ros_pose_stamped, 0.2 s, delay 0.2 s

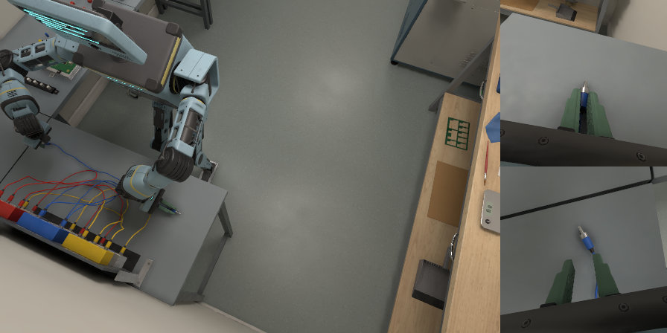R 419 -366 908, 1 -31 -95, -100 0 -1, 27. L 468 288 865, 0 82 -58, 100 -1 -1, 11. Base. Camera 662 726 2174, -35 -15 -92, -39 92 0
right_pose: {position: {x: 0.4191, y: -0.3662, z: 0.9083}, orientation: {x: 0.697, y: -0.699, z: 0.114, w: 0.110}}
right_gripper: {position: 0.0273}
left_pose: {position: {x: 0.4682, y: 0.2876, z: 0.8653}, orientation: {x: -0.632, y: -0.625, z: -0.323, w: 0.326}}
left_gripper: {position: 0.0106}
base: {forward: 0.0000, left: 0.0000, turn_left: 0.000}

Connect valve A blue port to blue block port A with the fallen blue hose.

right_pose: {position: {x: 0.4190, y: -0.3584, z: 0.9020}, orientation: {x: 0.672, y: -0.678, z: 0.213, w: 0.208}}
left_pose: {position: {x: 0.4682, y: 0.2876, z: 0.8653}, orientation: {x: -0.632, y: -0.625, z: -0.322, w: 0.326}}
left_gripper: {position: 0.0004}
base: {forward: 0.0000, left: 0.0002, turn_left: 0.000}
